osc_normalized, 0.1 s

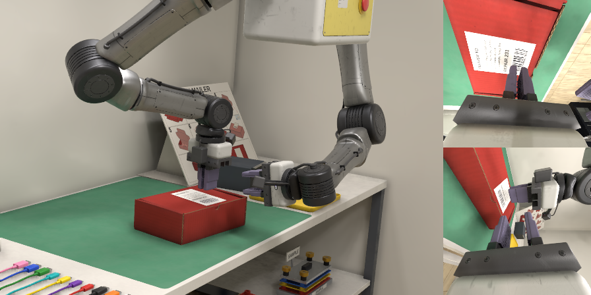R 74 79 142, 98 -12 -17, 17 -2 99, 29. L 196 71 114, 0 0 -100, -99 12 0, 7. Camera -702 1506 546, 51 -84 -20, -85 -53 7

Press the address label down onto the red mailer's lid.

[0.000, 0.000, 0.000, 0.000, 0.000, 0.000, -0.47, 0.008, 0.085, 0.112, 0.000, 0.000, 0.000, 0.01]
